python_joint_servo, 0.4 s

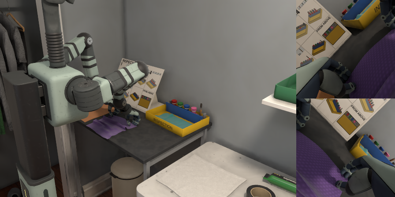R joints 99 -7 52 97 53 34 14, 468 54 17, 1 10 -99, 100 3 1, 17, tips 12 25 104, 18 54 105, 4 55 105, -11 55 102. L joints 117 16 -2 119 -11 38 -17, 464 226 13, 2 -11 -99, -100 -2 -2, 17, tips 12 -25 104, 17 -54 105, 3 -54 105, -11 -55 102. Torso joints 780. Base. Camera -386 -1096 757, 60 70 -38, 76 -65 0
right.servo_j([1.735, -0.124, 0.910, 1.700, 0.926, 0.586, 0.248])
right.gripper.move(0.017)
right.move_thumb(0.012, 0.025, 0.104)
right.move_index(0.018, 0.054, 0.105)
right.move_middle(0.004, 0.055, 0.105)
right.move_ring(-0.011, 0.055, 0.102)
left.servo_j([2.051, 0.273, -0.028, 2.081, -0.195, 0.664, -0.302])
left.gripper.move(0.017)
left.move_thumb(0.012, -0.025, 0.104)
left.move_index(0.017, -0.054, 0.105)
left.move_middle(0.003, -0.054, 0.105)
left.move_ring(-0.011, -0.055, 0.102)
torso.move(0.780)
base.move(0.000, 0.000, 0.000)

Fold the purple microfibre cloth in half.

right.servo_j([1.774, -0.105, 0.911, 1.730, 0.882, 0.584, 0.188])
right.gripper.move(0.027)
right.move_thumb(0.012, 0.020, 0.104)
right.move_index(0.018, 0.058, 0.105)
right.move_middle(0.004, 0.058, 0.105)
right.move_ring(-0.011, 0.059, 0.102)
left.servo_j([2.084, 0.270, -0.030, 2.096, -0.183, 0.647, -0.290])
left.gripper.move(0.026)
left.move_thumb(0.012, -0.021, 0.104)
left.move_index(0.017, -0.058, 0.105)
left.move_middle(0.003, -0.058, 0.105)
left.move_ring(-0.011, -0.059, 0.102)
